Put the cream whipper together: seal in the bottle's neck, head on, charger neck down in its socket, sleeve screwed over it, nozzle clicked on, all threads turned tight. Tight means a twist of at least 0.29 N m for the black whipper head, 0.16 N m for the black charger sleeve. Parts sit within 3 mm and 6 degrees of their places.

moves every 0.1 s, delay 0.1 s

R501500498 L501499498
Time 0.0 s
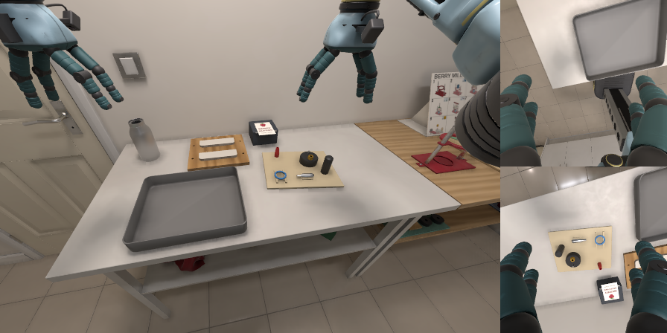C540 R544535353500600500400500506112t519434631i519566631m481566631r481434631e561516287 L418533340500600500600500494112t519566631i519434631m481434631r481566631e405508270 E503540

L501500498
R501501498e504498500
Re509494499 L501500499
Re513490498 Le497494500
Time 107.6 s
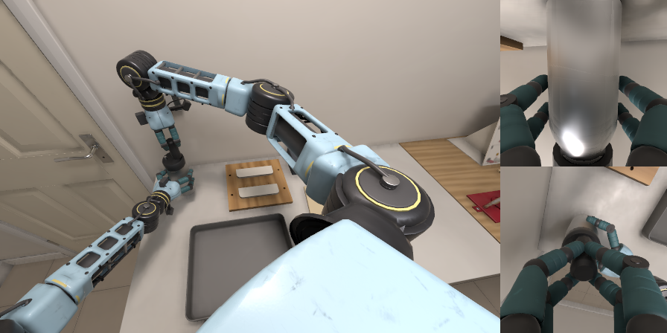C549 R437600361500600500539500408000t519494631i519509630m481509631r481491630e510558342 L433639360508535593400500509071t518543631i519456631m481457631r481543631e417588239 E453549

R499500498500564500500
R499500499500564500500
R500499499500564500500
R500499499500564500500
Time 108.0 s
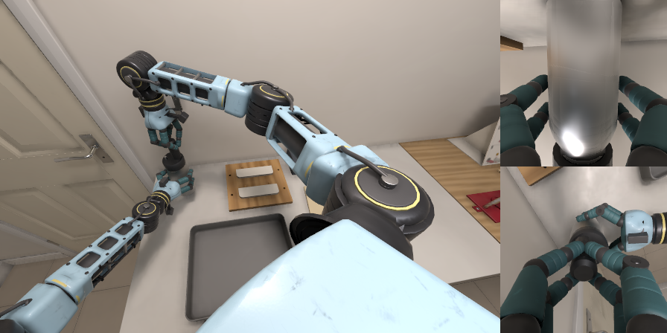C549 R437600361500600500463500407000t519493631i519508630m481508631r481491630e510559342 L433639360508535593400500509071t518543631i519456631m481457631r481543631e417588239 E453549

R500499499500564500500
R500500499500564500500
R500500498500560500500
R500500498500542500500
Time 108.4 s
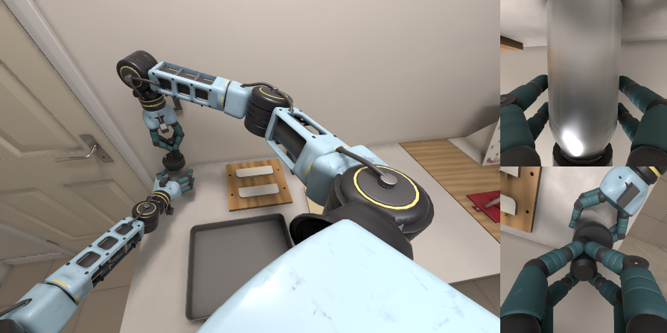C549 R437600361500600500408500460000t519493631i519508630m481508631r481491630e510560342 L433639360508535593400500509071t518543631i519456631m481457631r481543631e417588239 E453549

hold
R500499499500507500500
hold
hold
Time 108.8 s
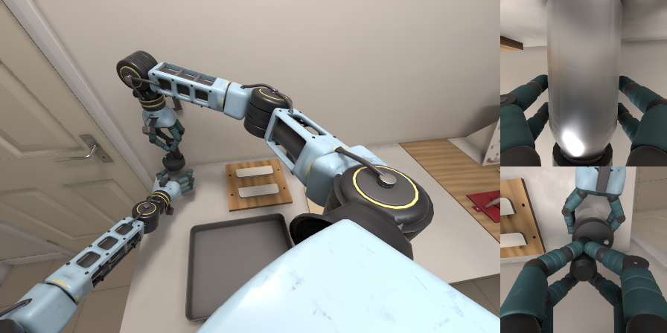C549 R437601361500600500400500496000t519493631i519508630m481508631r481491630e510560341 L433639360508535593400500509071t518543631i519456631m481457631r481543631e417588239 E453549

R500499499501499500500
Rt499501498i500496498m500495497r500504498
R500499498500497500500t499494500i500504500m500504500r500496500
R499499499500493500500t499489501i500509501m500509501r500491501
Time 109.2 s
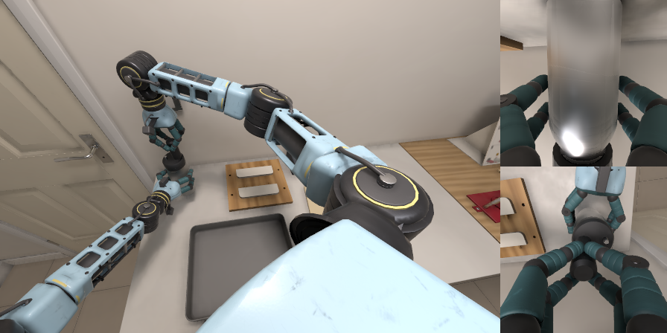C549 R437601361500600500400500496000t519493631i519509630m481508631r481491630e510560341 L433639360508535593400500509071t518543631i519456631m481457631r481543631e417588239 E453549

R500498499500476500500t499489501i500510501m500510501r500491501
R500498499500457500500t500491500i500509500m500509500r500492500 Lt501484499i499525497m499525497r499475497
R501499498500443500500t500497500i500504500m500504500r500497500 Li499525497m499525497r499475497
R501499498500437500500i500501500m500501500 Li499525497m499525497r499475497
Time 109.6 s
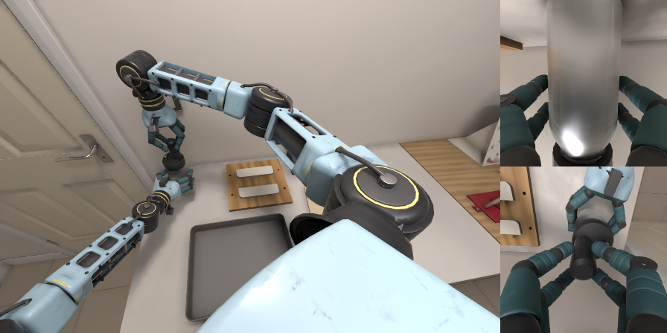C549 R437600361500600500404500471021t518481631i519518631m481518631r481482631e510560341 L433639360508535593400500509071t518543631i519456631m481457631r481543631e417588239 E453549

R500499498500436500500t500501500 Li499525497m499525497r499475497
R500499499500436500500 Li499525497m499525497r499475497
R500499499500437500500 Li499525497m499525497r499475496
R500499499500436500500 Li499525497m499525497r499475496
